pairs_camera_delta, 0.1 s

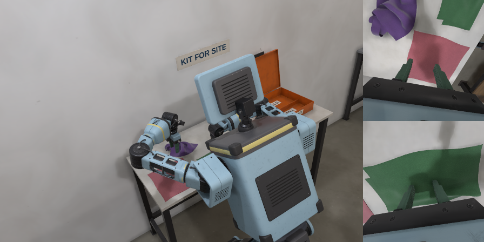R 227 220 1753, 14 81 56, 86 -38 34, 45. L -41 158 1659, 11 82 56, 52 43 -73, 53. Base. Camera 1213, -13 -82 -56

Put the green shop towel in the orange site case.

R: position x=+1 y=+4 z=+2 | L: position x=+0 y=+0 z=+0 | base forward=+0 left=+0 turn_left=+0.0
